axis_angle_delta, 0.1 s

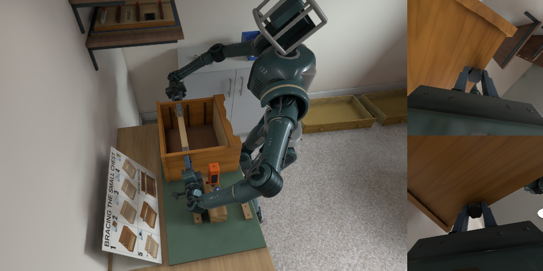R 516 -71 979, -25 97 0, -91 -24 34, 29. L 414 320 979, 27 -96 0, 25 7 96, 29. Base. Camera 297 946 1850, 5 -67 -75, -100 -8 0

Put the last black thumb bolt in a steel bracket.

right position: 0.0 0.2 0.0; rotation: 0.01 -0.19 -0.98 0.1; gripper: 2.7
left position: 0.0 -0.1 0.0; gripper: 2.8
